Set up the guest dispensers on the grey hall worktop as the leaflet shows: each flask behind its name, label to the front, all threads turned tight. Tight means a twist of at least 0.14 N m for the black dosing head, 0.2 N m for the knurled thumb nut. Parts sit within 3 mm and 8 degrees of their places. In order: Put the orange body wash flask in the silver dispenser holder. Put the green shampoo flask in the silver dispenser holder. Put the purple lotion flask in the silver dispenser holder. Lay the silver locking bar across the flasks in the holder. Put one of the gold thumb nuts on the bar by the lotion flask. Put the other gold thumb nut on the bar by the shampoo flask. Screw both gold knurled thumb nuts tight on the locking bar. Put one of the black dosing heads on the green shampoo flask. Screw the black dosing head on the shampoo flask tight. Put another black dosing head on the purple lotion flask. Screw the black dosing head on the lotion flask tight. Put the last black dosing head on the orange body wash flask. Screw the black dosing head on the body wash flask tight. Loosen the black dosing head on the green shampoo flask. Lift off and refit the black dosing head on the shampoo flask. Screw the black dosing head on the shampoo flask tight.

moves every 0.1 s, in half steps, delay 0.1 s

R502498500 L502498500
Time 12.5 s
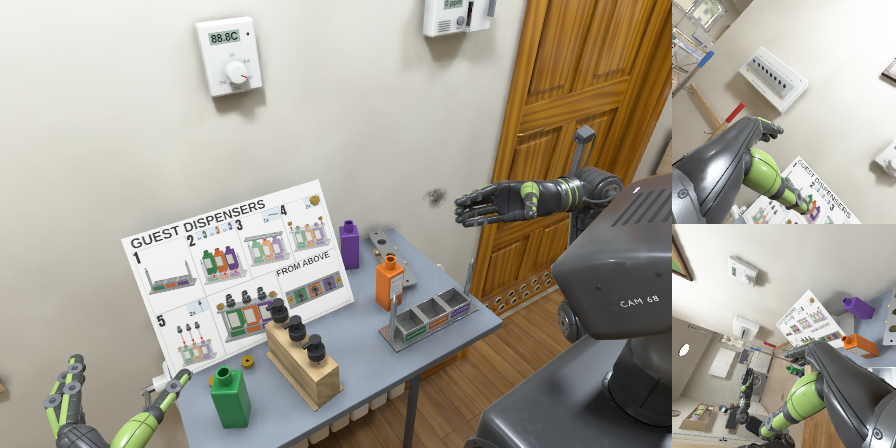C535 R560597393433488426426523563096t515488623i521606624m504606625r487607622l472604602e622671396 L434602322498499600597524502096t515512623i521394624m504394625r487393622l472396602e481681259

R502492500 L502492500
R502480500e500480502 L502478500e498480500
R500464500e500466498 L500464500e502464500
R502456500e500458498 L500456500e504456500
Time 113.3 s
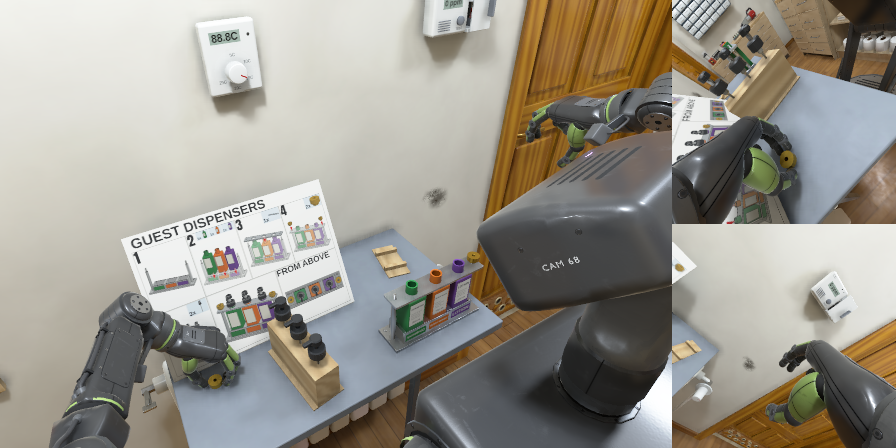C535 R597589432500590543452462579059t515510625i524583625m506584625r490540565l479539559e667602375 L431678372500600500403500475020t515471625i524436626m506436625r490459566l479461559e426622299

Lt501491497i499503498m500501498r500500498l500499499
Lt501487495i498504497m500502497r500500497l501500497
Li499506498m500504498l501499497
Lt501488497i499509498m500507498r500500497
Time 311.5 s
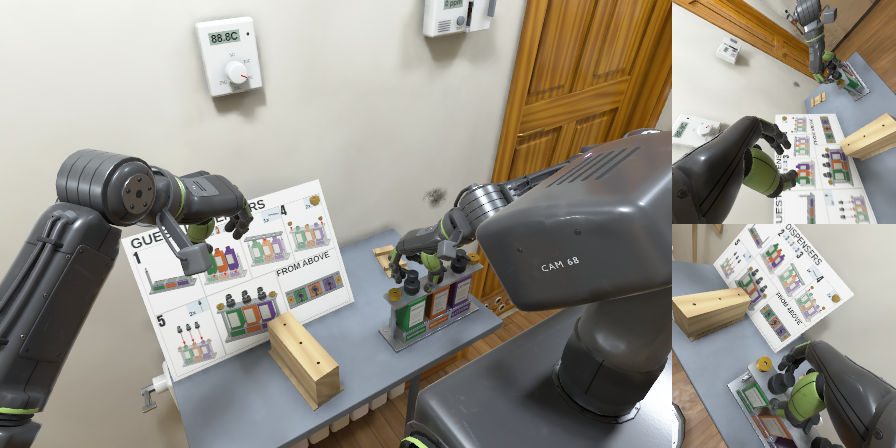C535 R531643401500600499430501572043t515518624i523576626m507576625r490540566l478539560e621584407 L452589370479590538432515428031t515476624i524430625m506430625r490460566l479461560e425587275

R498498500500608498500
R498500500500614498500t500510500i500490500m500491500
R500504498500614498500t500512500i500488500m500488500e376470494
R502508498500604496500t500502500i500498500m500498500e390446476
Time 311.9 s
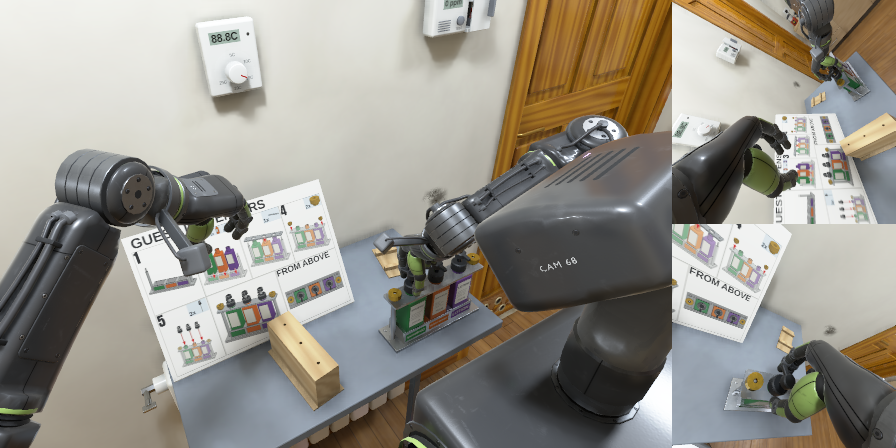C535 R530644401499600499506501600029t515525624i523568626m507570625r490540566l479539560e596578409 L452589370479590538432515428031t515476624i524430625m506430625r490460566l479461560e425587275

R502510498500576496500t501506499i500497499m499498499r500501499l500500499e422456475
R504510498500540498500t502516495i499493497m499493497r500500497l501500497e459484486
R506504499500498500500t503524492i499488496m499488496r500500497
R506500499500458500500t502521493r500500497l501501497
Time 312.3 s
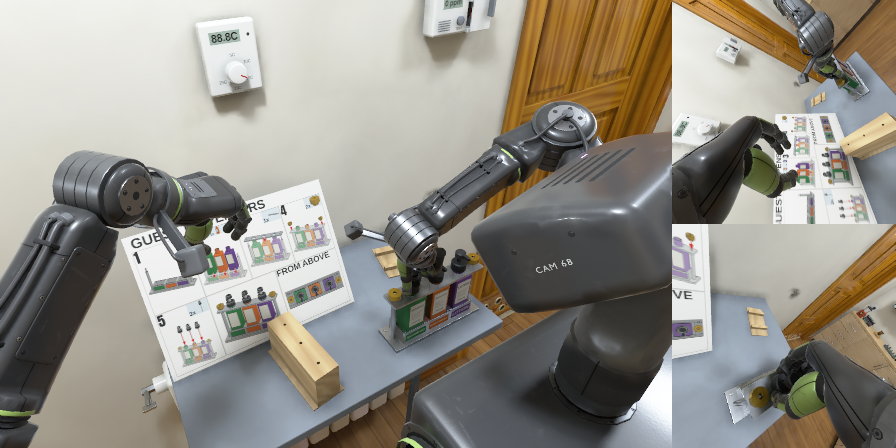C535 R530645401500600500537500593024t516529623i524567625m506569625r490540563l479539557e587572406 L452589369479590538432515428031t515476624i524430625m506430625r490460566l479461560e425587275

R506500499498420500500t501521493i498488497m500488496r500500497l501500497
R506500499498394500500r500500497l500500498
R506500499500386502500r500500497l500500498
R506500497500388502500r500500497l500500498
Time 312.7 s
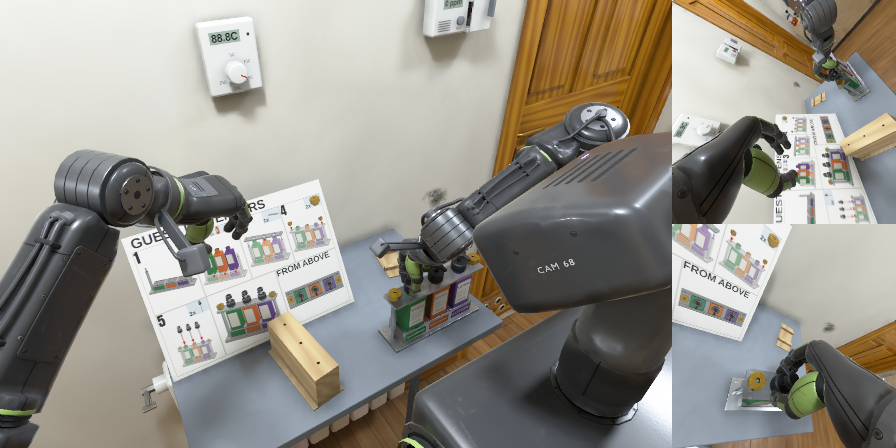C535 R530645401500600500467500594024t517529624i523566625m506568624r490540560l479539554e607576408 L452589369479590538432515428031t515476624i524430625m506430625r490460566l479461560e425587275

R506498499500396502500
R506498499500404502500t499522493r500501498l500501498e594532485
R506498499500414502500
R504498500500422502500
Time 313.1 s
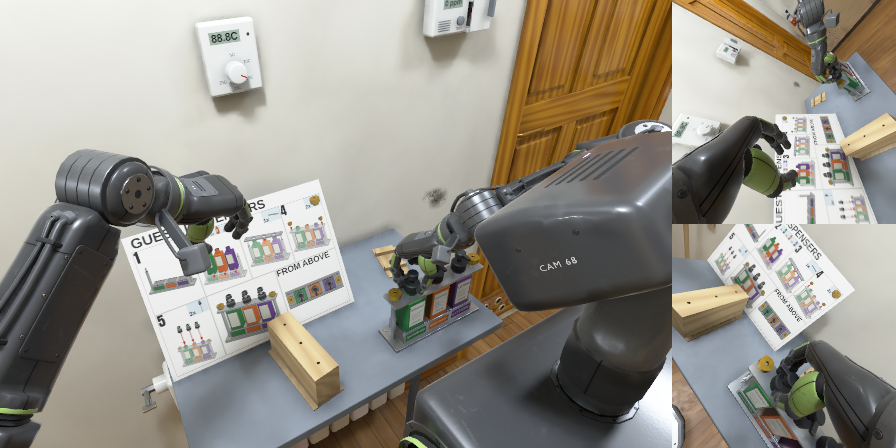C535 R531645401501600500413501549023t516529624i523566625m506568625r491541557l479540552e626582405 L452589370479590538432515428031t515476624i524430625m506430625r490460566l479461560e425587275

R504498502500426502500r499501499l500501499
R504498502500428504500
R504496502500428504500
R502496502500428502500i499489497r500502499l500501500e491554515
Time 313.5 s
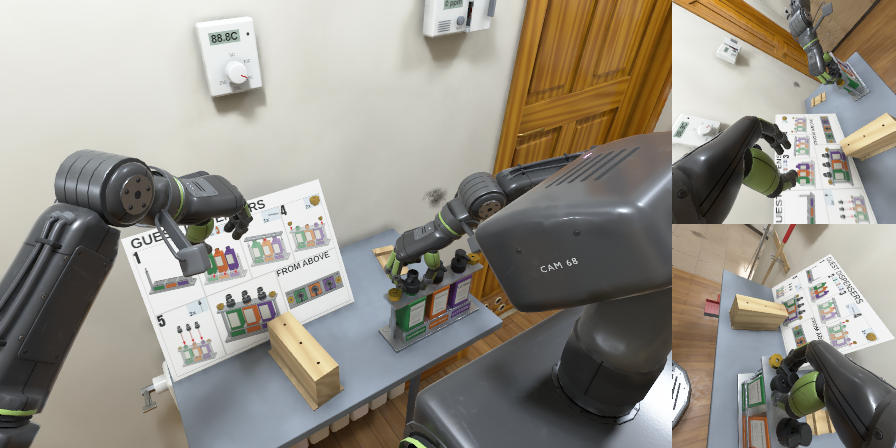C535 R532645401501600500400501496023t516529624i523566625m506568625r490541556l478541551e630588405 L452589369479590538432515428031t515476624i524430625m506430625r490460566l479461560e425587275

R502496504500422502500e474580524
R502496504500408502500e457582526
R502496504500396502500
R500496504500390502500
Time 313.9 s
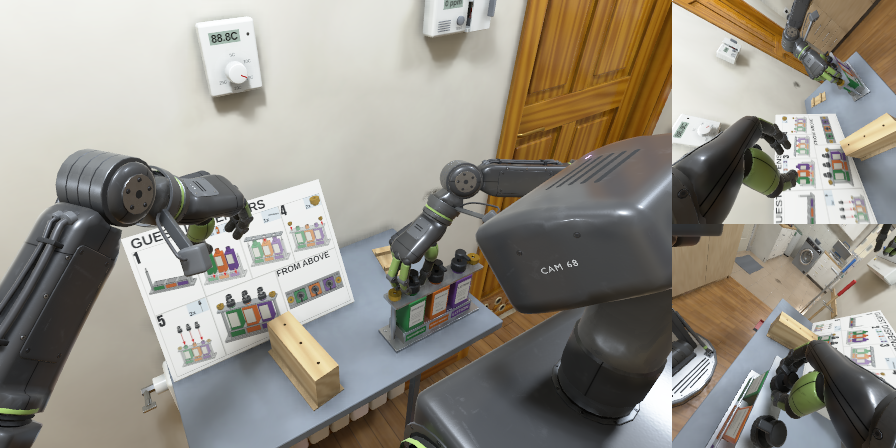C535 R532645402501600500424500435023t517530624i524567625m505568624r490543556l478542551e621602410 L452590370479590538432515428031t515476624i524430625m506430625r490460566l479461560e425588275

R500498500500394502500t498514496i499492498m501493498
R500498500500420500500t499503499i500498499m500498499
R500494500500454500500t500498500i500501500m500501500
R500490500500498500500t500496500i500503500m500503500e492492501
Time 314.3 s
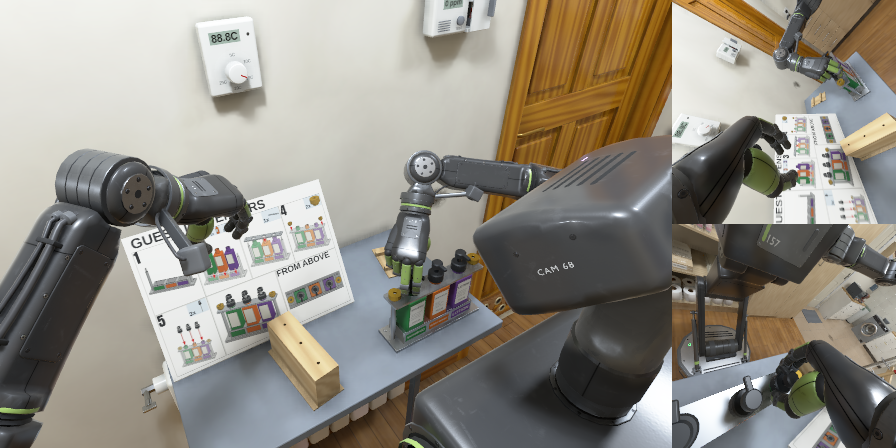C535 R531645402500600500473500404026t517528624i524568625m506570625r490543556l478542551e607605413 L452589370479590538432515428031t515476624i524430625m506430625r490460566l479461560e425588275

R502486498500538500500t499492500i500506500m500506500r500499501l500500501e535488495
R504486498500576500500t498490500i499508500m500507500r500498504l501498503e567484488
R506492497500600500500t498493500m500503500l501497504
R504492496500606500500t499497500i500502500r500499506l500499504
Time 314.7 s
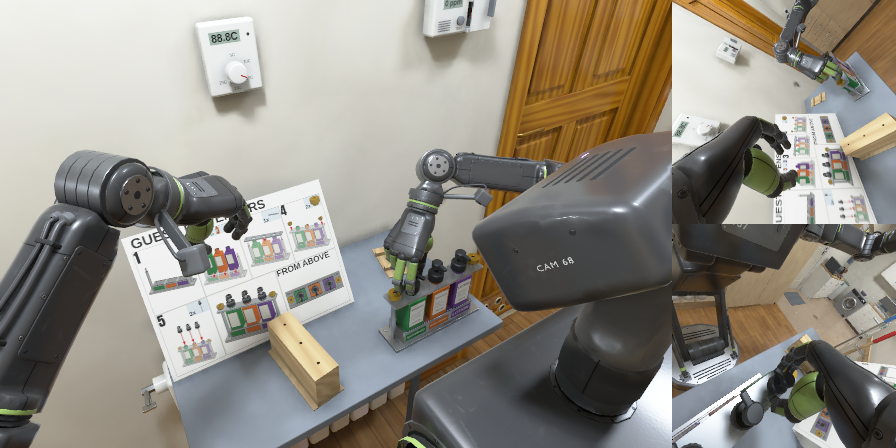C535 R531643402501600500430501429043t516518624i524576625m506576625r490541559l479540554e619602411 L452590370479590538432515428031t515476624i524430625m506430625r490460566l479461560e425587275

R502496496500602500500l500500503e567472476
R500496496500592502500r500499504l500500503
R500498496500584502500r500500502
R500500496498580500500r500500502l500500502
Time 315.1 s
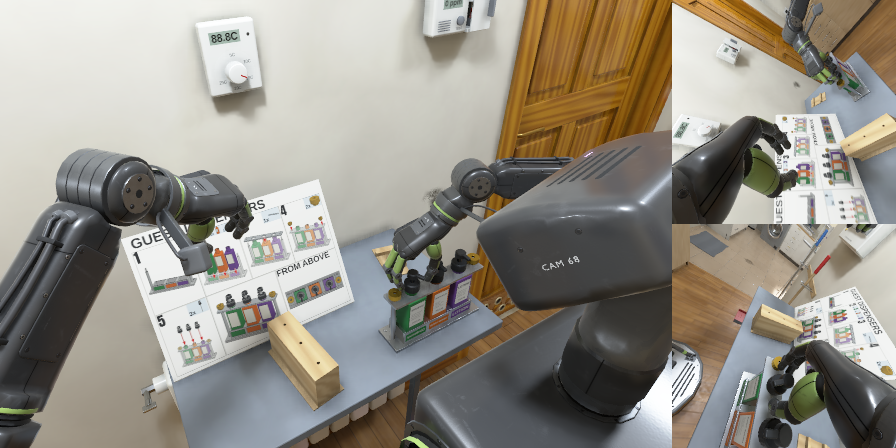C535 R532643401500600500400500492043t515518624i524576625m506575625r490540564l478540558e631596406 L452589370479590538432515428031t515476624i524430625m506430625r490460566l479461560e425587275

R500498496498580500500r500500502e500472496
R500498496500582500500l501500501
R500498496500584498500e461468510
R500498498500590498500l501499501
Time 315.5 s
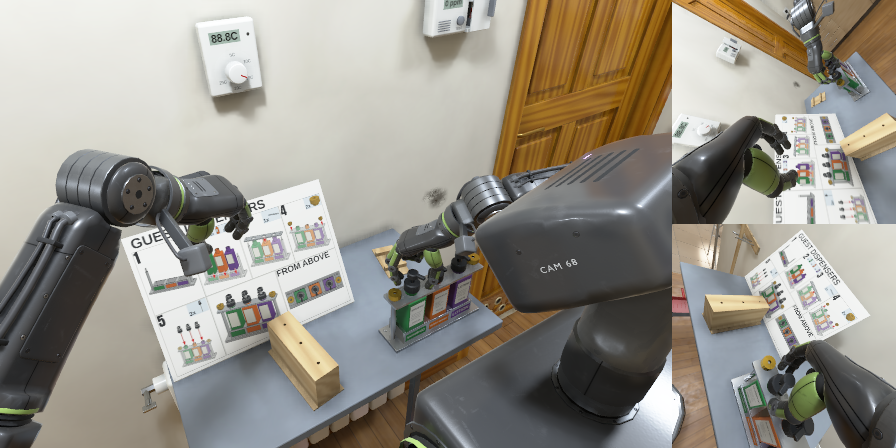C535 R531643401500600500414501551043t515518624i524576625m506575625r490540566l479540559e627590407 L452589370479590538432515428031t515476624i524430625m506430625r490460566l479461560e425587275

R498500500500596498500
R498500500500604498500e394468520
R498500500500610498500t500503500i500496500m500497500
R498502498500614498500t500512500i500488500m500489500e371462500
